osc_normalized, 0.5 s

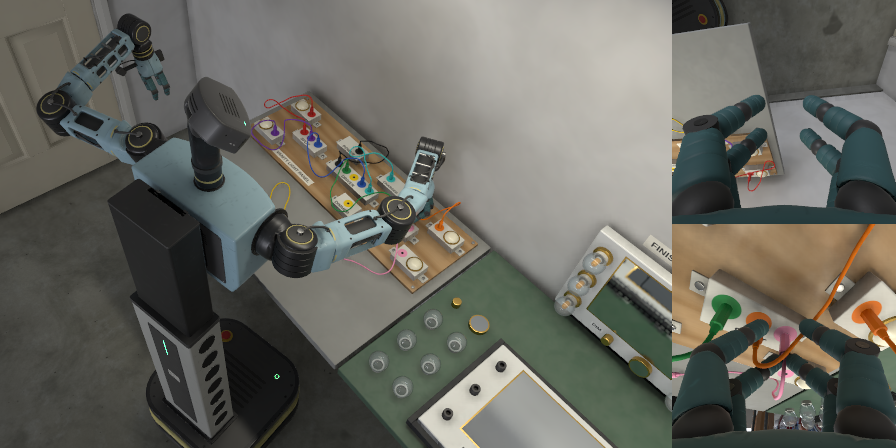R 564 -278 75, -26 -10 -96, 37 -93 0, 26, tips 19 -21 131, 19 21 131, -19 9 128, -19 -8 128. L 337 528 229, 13 -5 -99, 33 95 0, 33, tips 19 25 131, 19 -25 131, -19 -25 131, -19 24 131. Base. Camera -549 -735 1500, 52 33 -79, 62 -78 7

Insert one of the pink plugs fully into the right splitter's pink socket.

[-0.006, 0.000, 0.004, 0.000, 0.000, 0.000, 0.52, 0.000, 0.000, 0.000, 0.000, 0.000, 0.000, 0.000, 0.000, 0.000, 0.000, 0.000, 0.000, -0.002, 0.004, -0.001, 0.000, 0.000, 0.000, 0.41, 0.000, 0.000, 0.000, 0.000, 0.000, 0.000, 0.000, 0.000, 0.000, 0.000, 0.000, 0.000, 0.000, 0.000, 0.000]
